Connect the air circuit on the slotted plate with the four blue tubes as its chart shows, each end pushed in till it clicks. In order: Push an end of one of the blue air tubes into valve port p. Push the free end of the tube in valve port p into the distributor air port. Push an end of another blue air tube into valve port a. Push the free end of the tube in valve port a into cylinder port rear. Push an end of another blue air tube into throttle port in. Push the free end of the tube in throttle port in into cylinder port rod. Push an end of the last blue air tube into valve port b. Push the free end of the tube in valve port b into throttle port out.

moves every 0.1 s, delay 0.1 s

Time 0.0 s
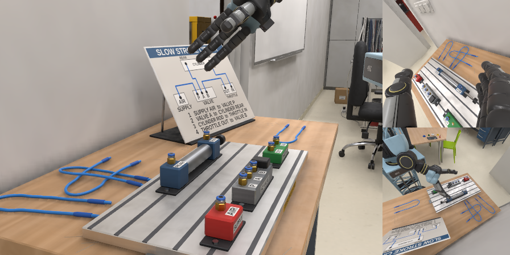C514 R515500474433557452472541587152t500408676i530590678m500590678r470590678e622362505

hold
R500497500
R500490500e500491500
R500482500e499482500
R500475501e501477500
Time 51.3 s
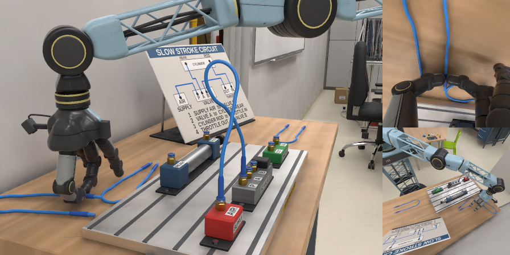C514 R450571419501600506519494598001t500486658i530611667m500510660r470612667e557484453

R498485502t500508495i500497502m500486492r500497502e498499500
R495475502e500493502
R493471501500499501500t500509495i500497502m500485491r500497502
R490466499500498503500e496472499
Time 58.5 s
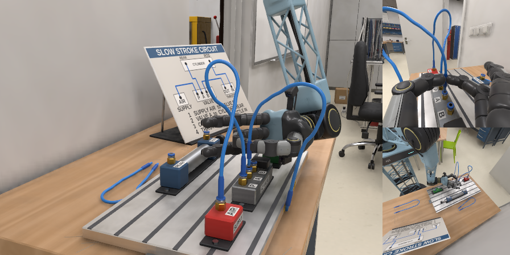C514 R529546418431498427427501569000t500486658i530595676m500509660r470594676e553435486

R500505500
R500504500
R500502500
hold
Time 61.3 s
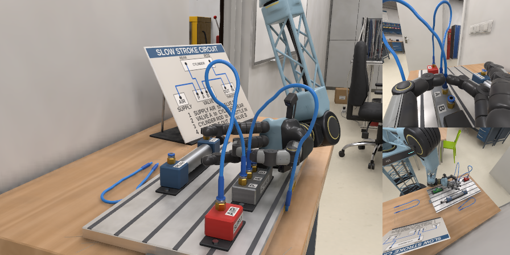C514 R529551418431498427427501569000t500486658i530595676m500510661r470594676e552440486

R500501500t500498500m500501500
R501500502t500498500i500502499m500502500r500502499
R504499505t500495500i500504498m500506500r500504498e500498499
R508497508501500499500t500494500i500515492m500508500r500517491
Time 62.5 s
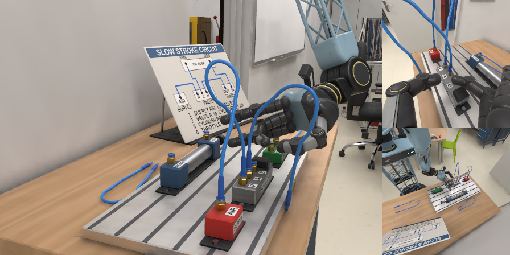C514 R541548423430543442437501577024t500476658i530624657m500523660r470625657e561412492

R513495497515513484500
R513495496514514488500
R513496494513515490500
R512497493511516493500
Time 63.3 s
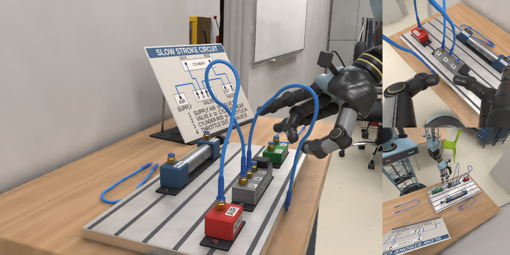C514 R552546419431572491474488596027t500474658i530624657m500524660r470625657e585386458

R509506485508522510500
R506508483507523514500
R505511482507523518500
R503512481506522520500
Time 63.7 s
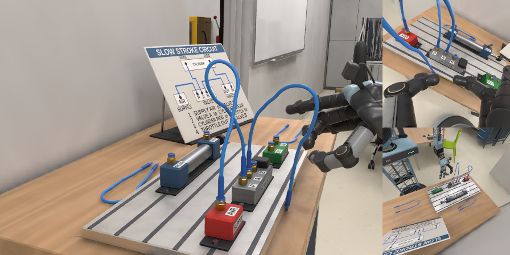C514 R555548414424563517503478598027t500474658i530624657m500524660r470625657e589395435

R502512481505521522500
R500512482504519523500
R500514481503518523500
R499515481502517523500
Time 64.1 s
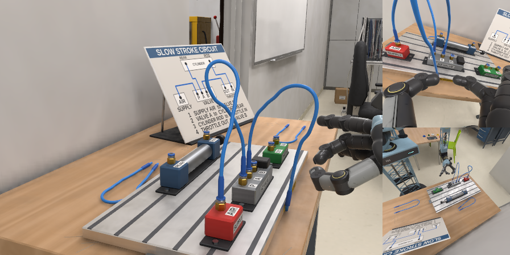C514 R556553406419536547542479588027t500474658i530624657m500524660r470625657e593417412

R498515484502514520500
R496516490501510515500
R494513497501505510500
R494509502
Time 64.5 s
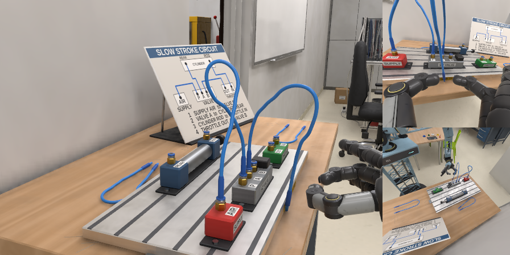C514 R555559401424515563562491578027t500474658i530624657m500524660r470625657e597439399

R495504503500500502500
hold
hold
hold
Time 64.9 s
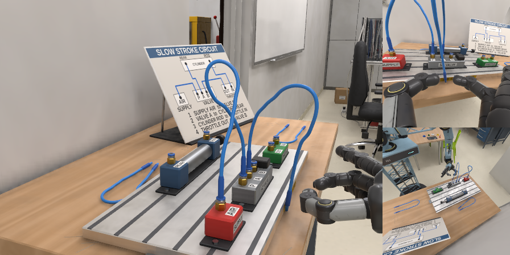C514 R554561402424513563563492577027t500474658i530624657m500524660r470625657e597444398

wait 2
R497500502t500504500m500496500
R494500504t500503499i500499501m500497499
R491500506t500506498i500495504m500493497r500497502
R489501507500501501500t500499500i500500499m500499500r500500499
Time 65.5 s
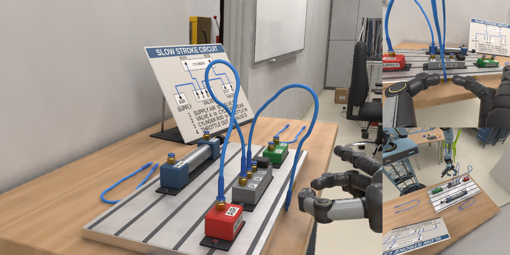C514 R553561402423513563563492578023t500476658i530624657m500522660r470625657e597444398

R488501508t500502499i500499501m500496499r500499500
R488502509t500499501i500503497m500501502r500503498
R490501508m500501501
R492501507t500501501m500500501
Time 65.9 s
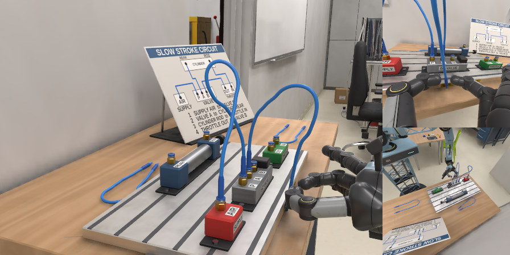C514 R548562406424512564563493577018t500477657i530623658m500519659r470624657e594444400

R495500505t500501500
R497500503t500503499i500499501m500496499r500498502
R498500502t500502500i500501500m500499500r500499500
Rt500502499i500500501m500498499
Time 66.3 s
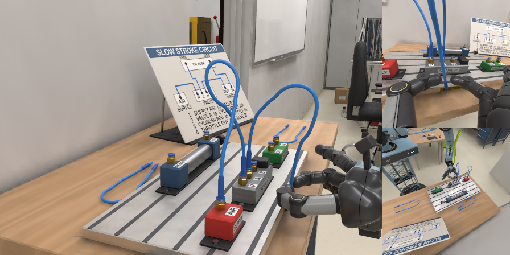C514 R545562408424512564563493577017t500478658i530624657m500518660r470625657e593444401

Rt500504498i500495504m500494497r500498502
R501500500t500502500i500499500m500498500r500504497
Rt500504501m500497502
Rm500498502
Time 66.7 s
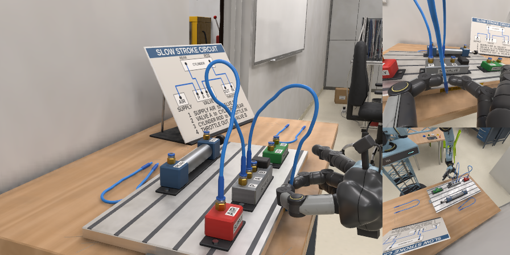C514 R545562408424512564563493577009t500481657i530621660m500514658r470621661e593444401

Rt500504501i500502499m500496501
Rt500504500m500495500
Rt500505500m500495500
Rm500494499
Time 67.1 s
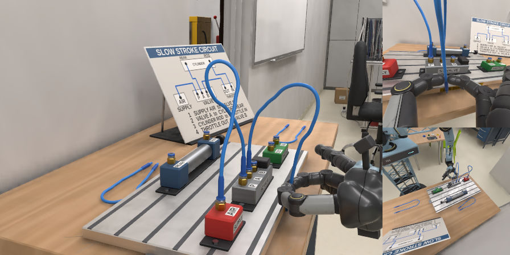C514 R545562408424512564563493577004t500484658i530626656m500512661r470623659e593444401

Rt500501499m500498499
Rt500506496i500498502m500489494r500500499
Rt500510494i500493506m500484490r500495504
Rt500508495i500492507m500487492r500492507
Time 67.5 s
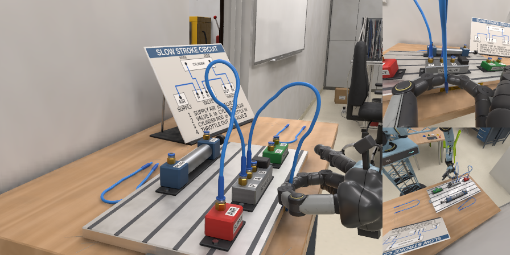C514 R545562408424512564563493577002t500485659i530625657m500511661r470622659e593444401

Ri500492507r500493505
Ri500492506r500495504
Ri500492506r500495503
Ri500493505r500494504
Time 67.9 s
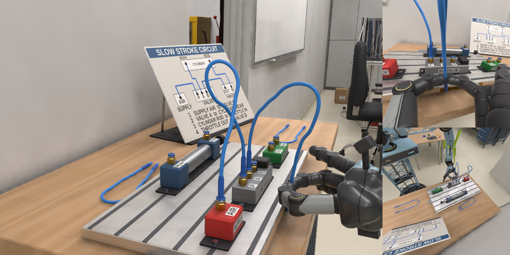C514 R545562408424512564563493577000t500486658i530615665m500510660r470612668e593444401

Ri500494504
Ri500498502r500494503
Ri500498501r500496502
Rr500496502
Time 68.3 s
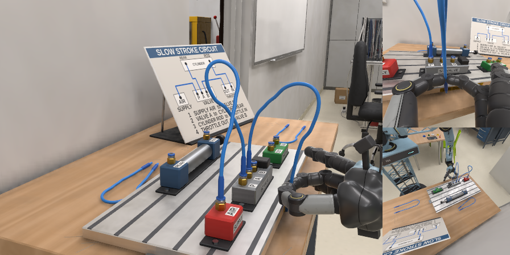C514 R545562408424512564563493577000t500486658i530608670m500510660r470605672e593444401

R500499500i500500499r500495502
R500494500
R500487500r500496502
R500479501499500500500r500496502
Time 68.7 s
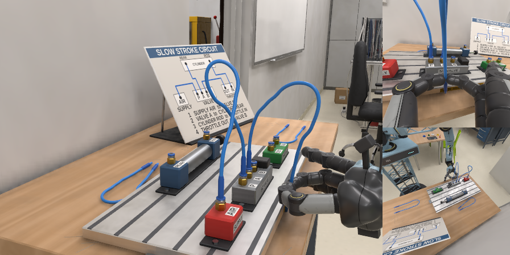C514 R545561408424512564563493577000t500486658i530602674m500510660r470599675e593444401

R499472502499499499500
R497465508498496498500
R496462516496493498500
R497469528494489497500i500506496
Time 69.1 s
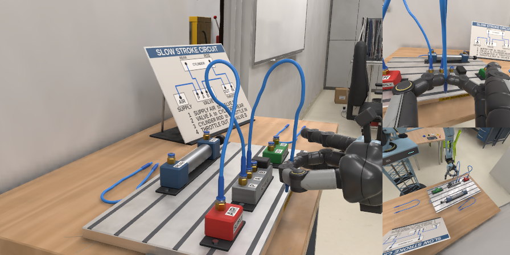C514 R544550409422514561561493579000t500486658i530602674m500510660r470595676e593431405

R498479536494487496500
R495487541494486496500t500508495m500487492
R491490541494485496500t500507496m500488494
R484492540495485496500t500508495m500487492
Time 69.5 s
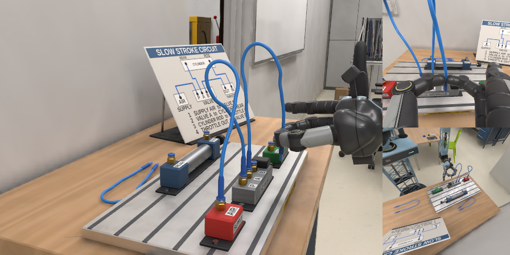C514 R543541422413523544545498589000t500486658i530603673m500509660r470595676e592412416

R478492537495486497500
R473491533496486497500t500509494m500485491
R471488530496485497500t500511493m500482489
R468485524496485498500t500512493m500480488e493477538
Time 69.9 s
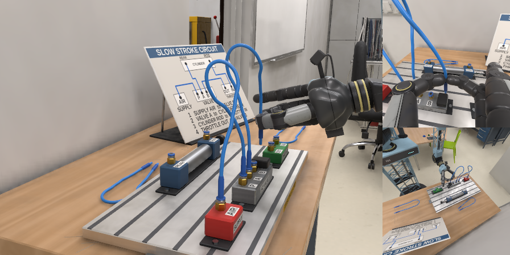C514 R534537437407530523525503597000t500486658i530603673m500509660r470595676e587402430

R465484517497484499500t500513492m500479486e494478537
R463484509497483499500t500515491m500477485e494481537
R461485506497483500500e493484537
R461488501498482501500e491491533
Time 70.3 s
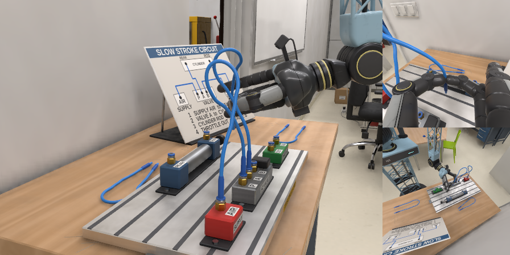C514 R520531444405532500503507600000t500487658i530603673m500508659r470595676e584393446

R462493493499482502500m500477485e489498527
R465498483499483502500e488505518
R467501475499485502500e489509509
R469503470500488502500e491511501
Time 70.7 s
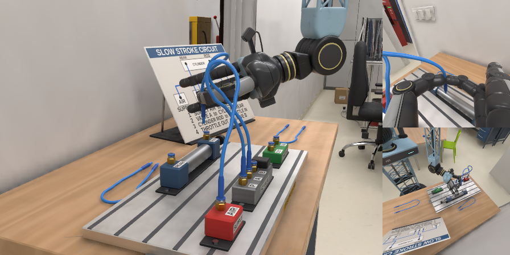C514 R504528441408530477479509597000t500487658i530603673m500508659r470595676e580392456

R470504470500492502500e492512497
R474507475500495501500e493513495
R480508482e493513494
R489509490e494511495
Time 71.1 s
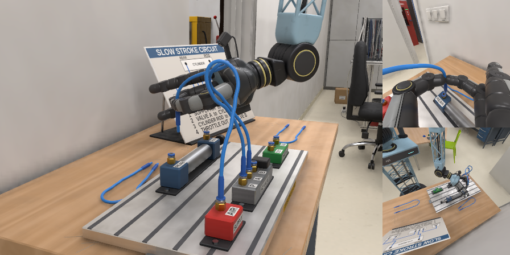C514 R492530429411528465466508594000t500487658i530603673m500507659r470595676e577397456

R495508495e495509496
R499506498
hold
hold
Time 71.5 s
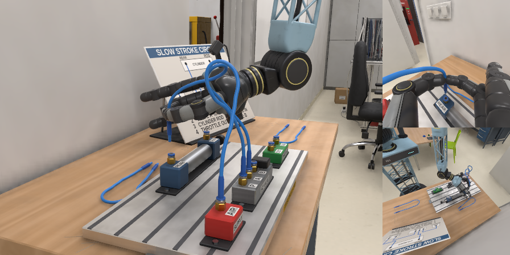C514 R489534427411528465466508594000t500487658i530603673m500507659r470595676e575401454

hold
R500499500
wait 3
R503503501500500501500
R505507501501500502500
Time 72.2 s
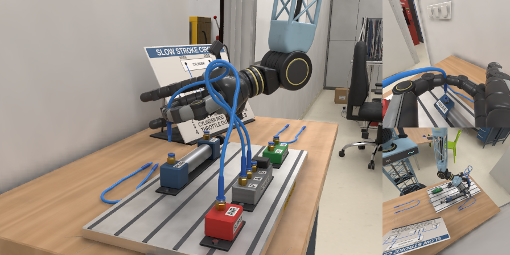C514 R489534426411528465466508594000t500487658i530603673m500507659r470595676e575401454

R505509501501500502500
R503509501501500501500
R501508501
R499507500
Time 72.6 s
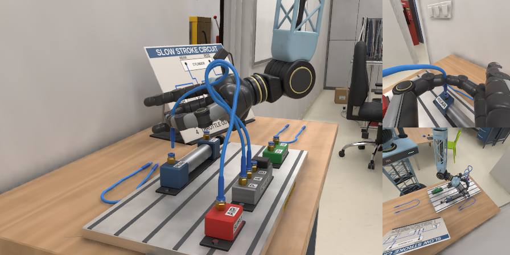C514 R491537427410527465465506594000t500487658i530603673m500507659r470595676e573404453

R498506499
R498506499
R499505499
R500504500
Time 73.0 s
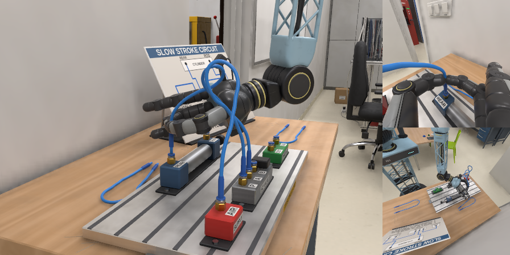C514 R490540427410527465465506594000t500487658i530603673m500507659r470595676e572407452

hold
hold
hold
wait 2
R500503500
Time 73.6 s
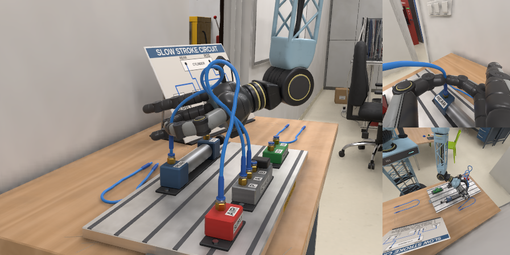C514 R490540427410527465465506594000t500487658i530603673m500507659r470595676e571408452

R500506500
R500508500
R500509500
R500509500
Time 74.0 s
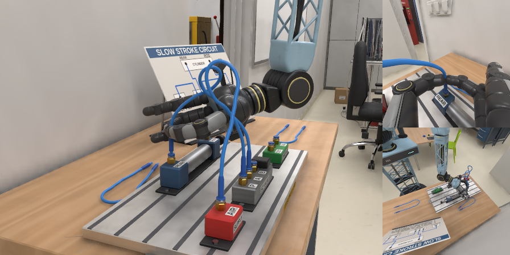C514 R490542427410527465465506594000t500487658i530603673m500507659r470595676e571409452

R500510500
hold
hold
R500503500
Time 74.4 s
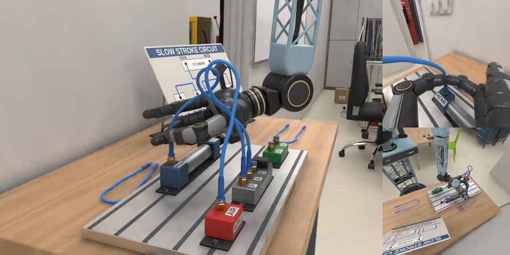C514 R490543426410527465465506594000t500487658i530603673m500507659r470595676e570411452

R500501500e501501497
R500499500e502500497
R500497500
hold
